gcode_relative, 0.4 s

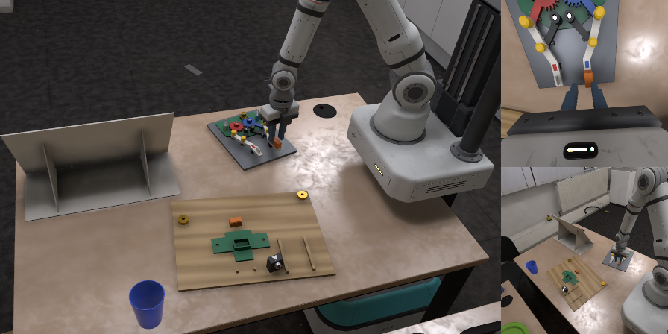R 382 -140 77, 0 0 -100, -98 -22 0, 25. Base. Camera 895 994 1076, -27 -69 -67, -95 30 6

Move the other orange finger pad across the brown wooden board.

G91 G1 X62.5 Y78.0 Z4.8 A-0.2 B-0.1 C-4.4 S46.1
